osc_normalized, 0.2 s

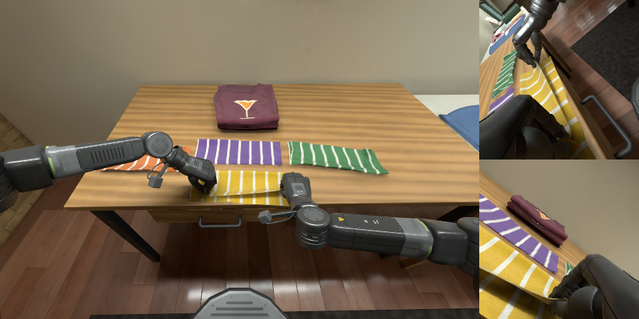R 452 -147 831, 46 0 -89, 89 -2 46, 0, tips 14 41 125, 21 49 125, 4 49 126, -12 47 122, -28 49 109. L 447 113 827, 0 -1 -100, 0 100 -1, 0, tips 15 -38 126, 21 -54 127, 1 -51 127, -12 -47 122, -28 -49 109. Base. Head 0 46. Camera 96 0 1377, 66 0 -75, 0 -100 0

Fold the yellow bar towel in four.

[-0.019, 0.000, -0.026, -0.002, -0.020, 0.005, 1.00, 0.000, 0.000, 0.000, 0.000, 0.000, 0.000, 0.000, 0.000, 0.000, 0.000, 0.000, 0.000, 0.000, 0.000, 0.000, -0.021, -0.002, -0.030, 0.000, 0.000, 0.000, 1.00, 0.000, 0.000, 0.000, 0.000, 0.000, 0.000, 0.000, 0.000, 0.000, 0.000, 0.000, 0.000, 0.000, 0.000, 0.000, 0.000, 0.000, 0.000, 0.000, 0.000]
